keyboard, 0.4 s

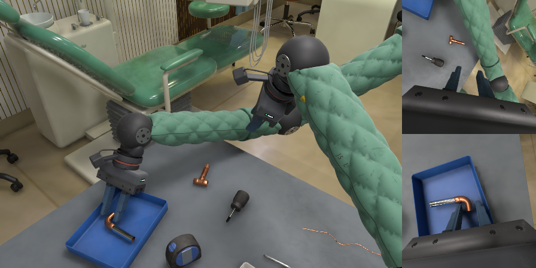R -231 642 526, -32 81 -49, -86 -3 50, 30. L 109 440 620, -28 87 42, 33 -33 89, 36. Camera 663, -1 61 79, 100 2 0

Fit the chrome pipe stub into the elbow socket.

R> d1 r29 w1
